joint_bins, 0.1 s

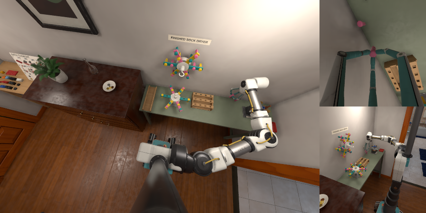R joints 89 65 -87 77 84 -78 -112, 659 -574 951, 22 -3 -98, -54 83 -14, 17, tips 0 -14 198, 13 8 199, -12 8 199. Torso joints 352. Base. Camera 64 -1 1851, 35 8 -93, 21 -98 -1

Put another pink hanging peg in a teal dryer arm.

138 131 124 144 127 127 132 3 128 128 128 128 128 128 128 128 128 127 128 128 128
